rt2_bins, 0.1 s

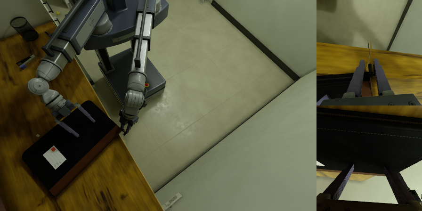R 515 -486 839, 69 18 -71, -25 97 0, 80. L 609 -339 788, 10 -37 -92, 97 26 0, 23. Camera 803 -333 1522, -26 26 -93, 56 83 7

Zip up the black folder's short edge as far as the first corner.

0 128 129 127 128 130 128 0 128 127 128 128 128 128 181
